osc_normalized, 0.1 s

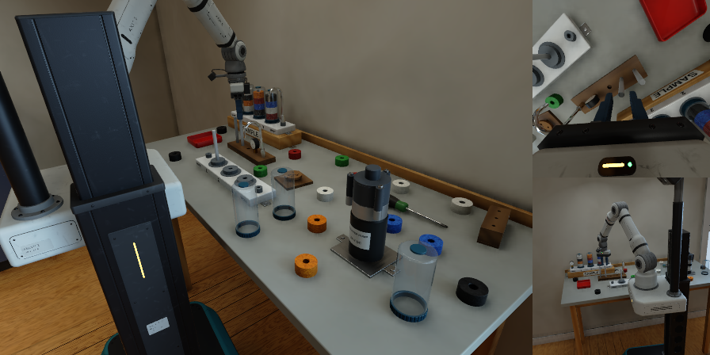R 316 -474 142, 0 1 -100, 90 -43 -1, 30. Base. Camera -808 3 465, 80 -41 -44, -48 -88 -6

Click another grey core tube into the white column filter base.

[-0.002, 0.003, -0.065, 0.000, 0.000, 0.000, 0.46, 0.000, 0.000, 0.000]
